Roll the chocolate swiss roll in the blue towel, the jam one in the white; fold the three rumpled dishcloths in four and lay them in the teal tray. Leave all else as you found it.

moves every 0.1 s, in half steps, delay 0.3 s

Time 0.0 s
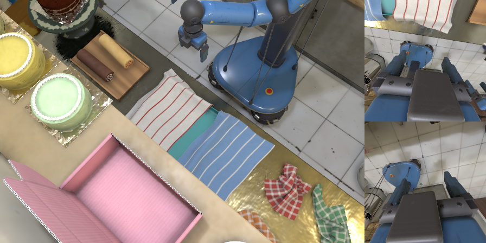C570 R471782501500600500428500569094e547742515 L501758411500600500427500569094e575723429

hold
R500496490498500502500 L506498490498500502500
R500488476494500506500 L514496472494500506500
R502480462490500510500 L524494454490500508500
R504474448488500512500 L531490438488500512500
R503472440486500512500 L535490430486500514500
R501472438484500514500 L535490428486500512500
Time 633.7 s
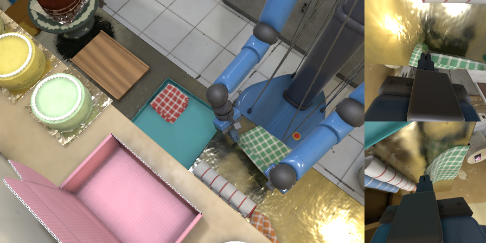C570 R540788331533584456577503564002e569744420 L573787292514598511435500576002e626734336

R498500484500494500500 L508500494498494500500
R498500480500494500500 L510500492498494500500
R496498478500494500500 L510500492498494500500
R496500478500492500500 L510500492498494502500
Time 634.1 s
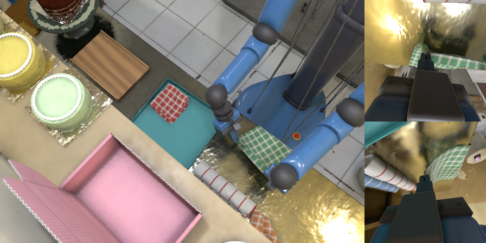C570 R539788330534583456576504565002e568744419 L573787291513598511434500576002e626734336

R496500478500492502500 L510500492498494502500
R496498478502492502500 L510500492498494502500
R496498480502492500500 L510500492
R496500482500494500500 L510500494500496500500
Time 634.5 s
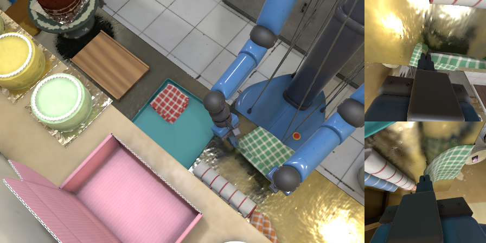C570 R538788325536583458572504569002e565742414 L575787290512599510431501573002e628735336

R498500488500496500500 L506498494500496500500
R498498492 L504498496498496500500
R498500496500498500500
hold
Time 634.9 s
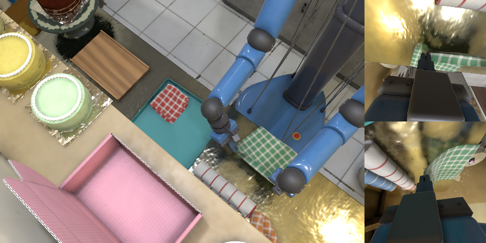C570 R538788321538584461568503573002e562739409 L577787288511599510429501570002e629736336

hold
hold
R506496508 L504500502500504502500
R514494516498498502500 L508498504498506504500
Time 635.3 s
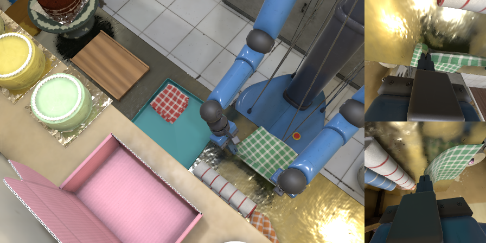C570 R537788319539584461567504574002e561738407 L578787287511599510428501569002e630736336

R524494522496498504500 L512496508496510504500
R528494526494498506500 L516496512494512504500
R530494528494498506500 L518498514494512506500
R530496528492496506500 L518500514494510506500
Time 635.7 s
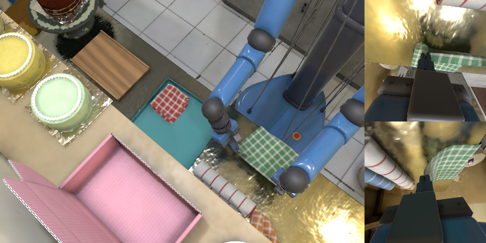C570 R539787321538584460566505575002e562739409 L579787288509599508430500571002e631737337

R528498526492496508500 L518500512496508504500
R528498526490496508500 L518500514496506504500
R530500526490496510500 L520500516496502504500
R530502526488494512500 L522500516496500504500
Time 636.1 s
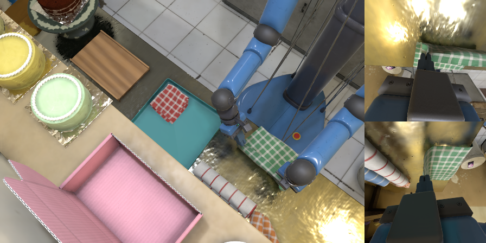C570 R546786327535583456565513575002e569744418 L582786291505600503436501577002e636741342

R530502526486494512500 L524500518496500506500
R530502526484494514500 L526502520496500506500
R530502524484494516500 L526504520496500504500
R530504522484494516500 L524506520496500502500
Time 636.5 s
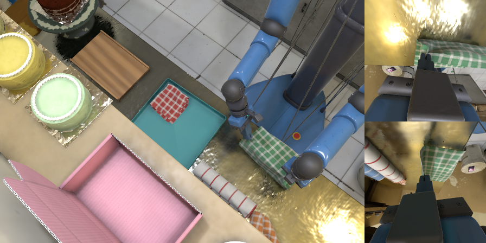C570 R552787333529582450560525576002e577747428 L587787294502600501438501578002e642743347

R526506522482492516500 L524506518
R524508522482492516500 L522506516
R524512518482494514500 L522510516
R522514518482494516500 L522516518
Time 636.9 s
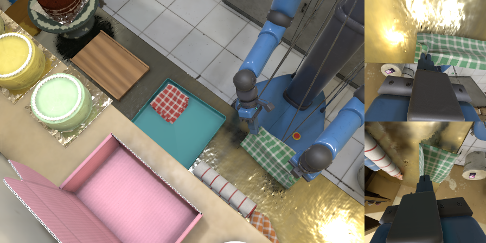C570 R559787338522578442553540575002e584749440 L592788299499600498438501578002e649746353

R520518518482494516500 L520518516500500502500
R520520516482492516500 L520520516
R518522514482492516500 L518522514
R518522514482494516500 L518522514
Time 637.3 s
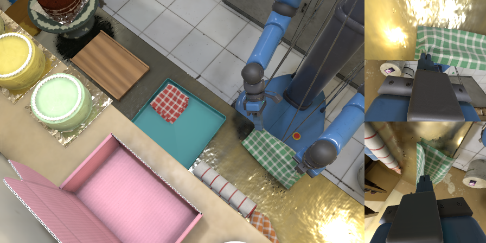C570 R564790342517572432543556570002e590748451 L597790302499600498438501578002e654747358

R516522514482494516500 L516522514500500498500
R514522512482492516500 L514520512
R514522512482492516500 L514522510502500498500
R514520510482494516500 L514522510502500498500
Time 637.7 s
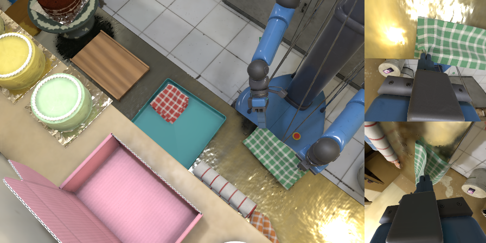C570 R568795345512564424532570564002e594746460 L601795306498600498438501578002e658748362

R512522510482494516500 L512522510502500498500
R512524510482492516500 L512522510502500498500
R512524510482492516500 L512524510
R514524510482494516500 L512524510500500498500
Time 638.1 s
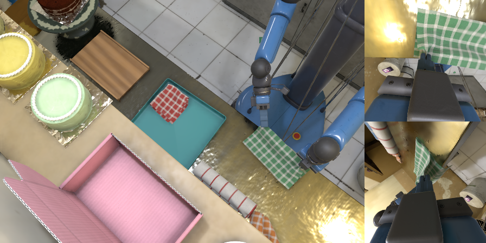C570 R571800347509554417519581555002e596745466 L604800308500600499438501578002e661748365

R512524510482494516500 L512524510
R510522510486494514500 L510522508
R508516506488494512500 L508518506
R506512504492496508500 L506512504
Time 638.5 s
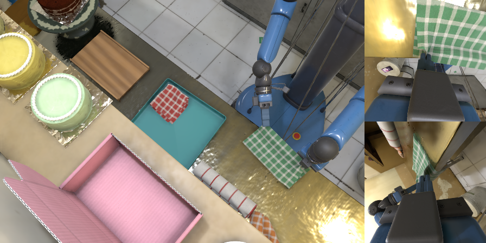C570 R574805349507544410506589544002e596744468 L607806310501600499438501578002e663749367

R502506502496498504500 L502506502
hold
hold
hold
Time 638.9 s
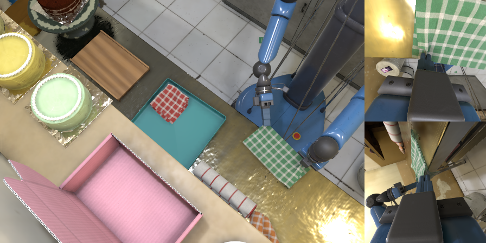C570 R575809351507538408498593538002e596744468 L609809311501600500438501578002e664749368

R502496502500500500513 L500500500500500500528
R502494502
R500494500
R498496500 L502496498
R498496510 L504486496
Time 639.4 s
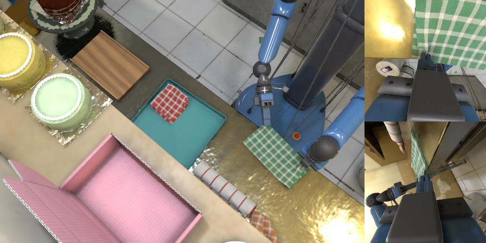C570 R576809351508537408498593537002e596744468 L608809311501600500438501578002e664749368

R500496522 L506474496
R500496528 L504466498
R498496528498500502503 L496462500500500500496
R498496524498498502500 L480466508
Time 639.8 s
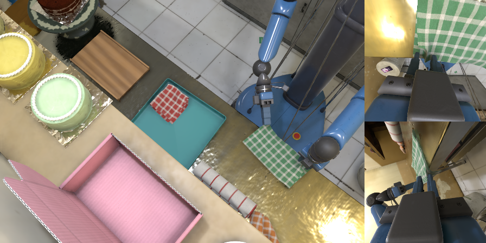C570 R575808352508537408498593537015e597744469 L609807311501600499438501578030e664749368

R498498520498496504500 L464472516500500500493
R498498516496496504500 L452478522
R498498512496496504506 L446484526
R498500508498496506500 L448490524
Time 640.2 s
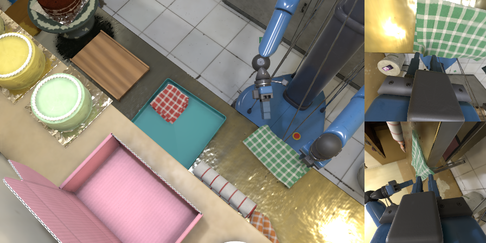C570 R575807358508537407496593536018e601742472 L606800312501600499438501578030e664749367

R496502506498496506505 L452496522
R494502506496496504500 L452500520
R492502506496496504505 L452500518
R492504504498496504500 L450498518
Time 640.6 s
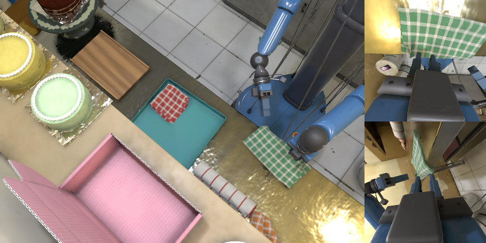C570 R575807361509535407491594534029e604742472 L595797317501600499438501578023e659748364

R494506504498496504506 L450500520
R496506504496496504500 L450500518
R496504502496496504505 L452498518
R496504502498496504500 L452498520
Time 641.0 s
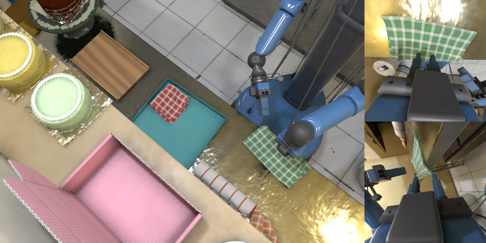C570 R573808362511533406488594532039e606742469 L584797321501600499438501578023e653748362

R498504502498496504500 L452500520
R498504500 L454504520
R498504498498498502503 L454506520
R500502500498498504500 L454510520
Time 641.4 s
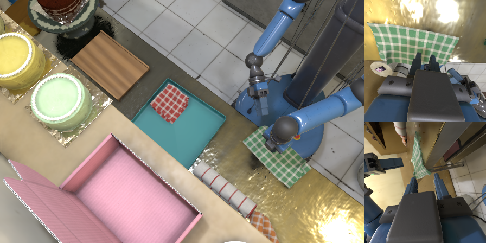C570 R572809362513531406484594529045e607743466 L573797326501600499438501578023e646746359

R500502500 L456514520
R500502500500498502500 L460516518
R500502500 L464516516
R500502500500498502500 L474514512
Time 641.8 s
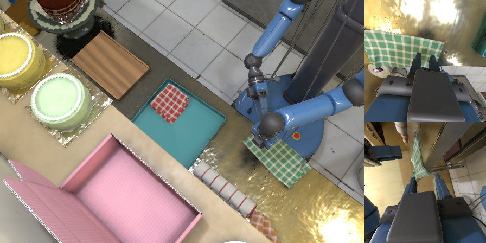C570 R572810362514530406481594527048e606743465 L563799330501600499438501578023e638744358

R500502500498498500503 L482510510
L490504506
R500498500500500500500
hold
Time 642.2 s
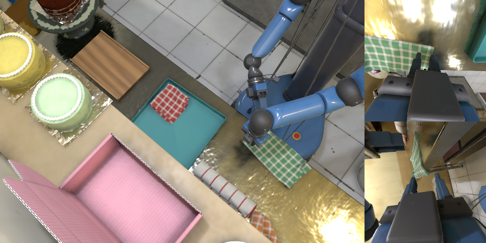C570 R572810362515530406479594527048e606743464 L556802334501600499438501578023e632742358

hold
hold
hold
L502504498
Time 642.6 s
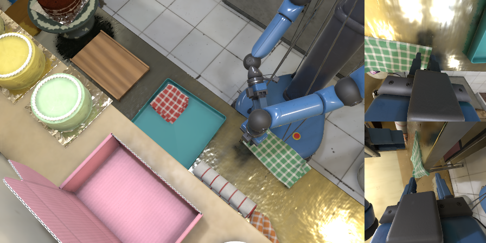C570 R572810362515530406480594526051e606744464 L556802334501600499438501578023e631742358

L502508498500500500503
L504514498
L504518496500500500504
L506518496
L506516496
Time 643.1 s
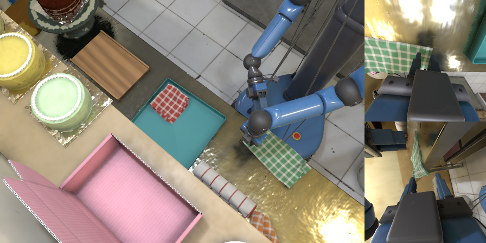C570 R572810362515530406480594527051e606744464 L556804334501600499438501578023e632742358

L506516498
L504514498500500500503
L502512498
L502508498
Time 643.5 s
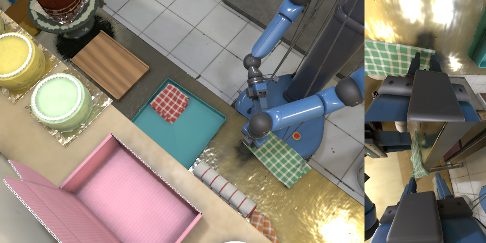C570 R572810362515530406480594527051e606744464 L557808333501600499438501578027e632742358

hold
hold
hold
L500502502
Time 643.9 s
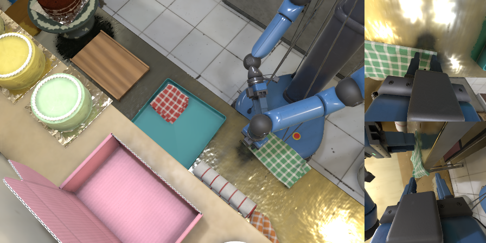C570 R572810362515530406480594527051e606744464 L558810332501600499438501578030e632742357

L500504502
L500506500
L500506500
L500506500
L500506500
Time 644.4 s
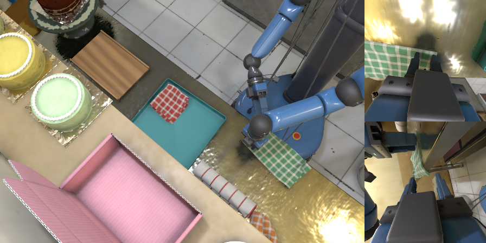C570 R572810362515530406480594526051e606744464 L558811333501600499438501578030e633742357

L500506500
hold
L500506500500500500490
L500506500500500500490
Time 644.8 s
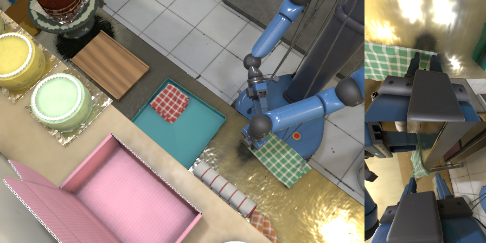C570 R572810362515530406480594526051e606744464 L558812333501600499438501578030e632742357

L502506500500500498490
L502506500500500498492
hold
hold
hold
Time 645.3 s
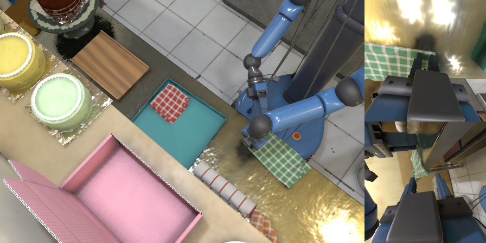C570 R572810362515530406480594526051e606744464 L557812333501600500438501578020e632742357

hold
L504508498500500500492
L504508498500500500492
L504506500500500498495
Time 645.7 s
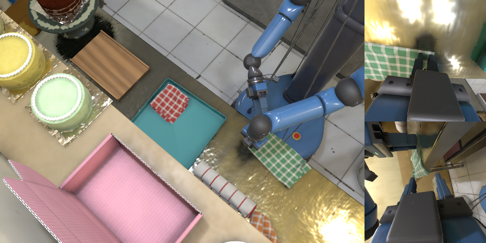C570 R572810362515530406480594526051e606744464 L557812333501600500438500578016e632742357

hold
hold
L504508500
hold
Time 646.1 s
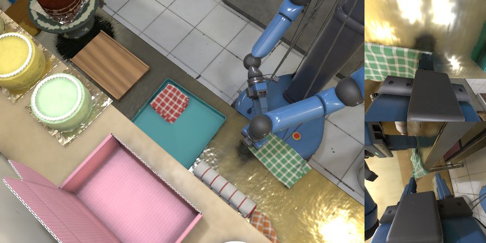C570 R572810362515530406480594526051e606744464 L557812332500600500438500578000e632742357

hold
L504506500
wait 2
L502506500
L500504498
